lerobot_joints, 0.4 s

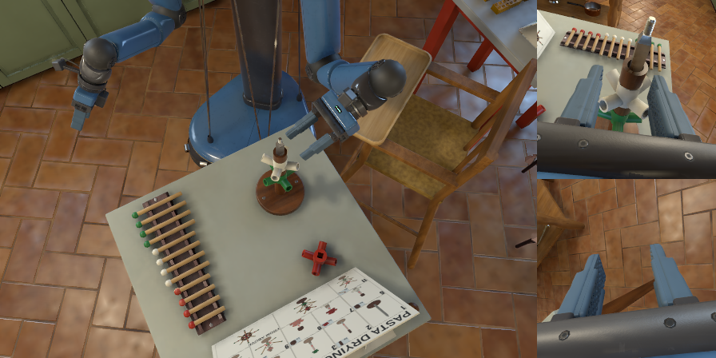R joints 7 -8 131 -20 -90 -111, 453 -338 879, 47 -40 -79, -88 -23 -41, 48. L joints 41 9 133 72 -104 141, 470 280 1067, 66 -65 -38, -70 -72 1, 48. Torso joints 613. Base. Camera 870 344 1859, -36 -12 -93, -27 96 -3
{"right_j1.pos": 7.1, "right_j2.pos": -8.2, "right_j3.pos": 131.4, "right_j4.pos": -19.7, "right_j5.pos": -89.9, "right_j6.pos": -111.2, "right_grip.pos": 51, "left_j1.pos": 40.7, "left_j2.pos": 9.1, "left_j3.pos": 132.6, "left_j4.pos": 72.2, "left_j5.pos": -104.2, "left_j6.pos": 141.0, "left_grip.pos": 51, "t1.pos": 612.8, "forward.pos": 0.0, "left.pos": 0.0, "turn_left.pos": 0.0}

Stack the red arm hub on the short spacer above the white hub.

{"right_j1.pos": 7.2, "right_j2.pos": -8.2, "right_j3.pos": 131.4, "right_j4.pos": -19.7, "right_j5.pos": -89.9, "right_j6.pos": -111.2, "right_grip.pos": 51, "left_j1.pos": 42.6, "left_j2.pos": 10.7, "left_j3.pos": 127.4, "left_j4.pos": 60.8, "left_j5.pos": -99.3, "left_j6.pos": 140.4, "left_grip.pos": 70, "t1.pos": 612.8, "forward.pos": 0.0, "left.pos": 0.0, "turn_left.pos": 0.0}
